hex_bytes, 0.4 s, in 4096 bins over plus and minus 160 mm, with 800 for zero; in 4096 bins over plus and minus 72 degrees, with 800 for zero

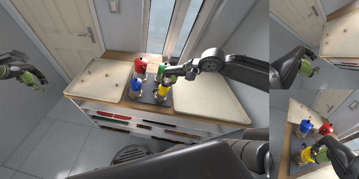R 171 368 340, -6 100 -1, -72 -3 70, 8, tips 14 35 124, 24 57 126, 7 59 125, -10 43 56, -22 42 51. L -413 297 271, 1 100 1, 36 1 -93, 31, tips 16 -24 124, 23 -69 125, 6 -70 125, -10 -40 66, -21 -39 59. Base. Camera 502, 0 77 64, 100 0 0

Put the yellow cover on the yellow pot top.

8047FE82B800800800FFF8047DB810800800800800800800800800800800800800800800800800800800AF0800800800800800800800800800800800800800800800800800800
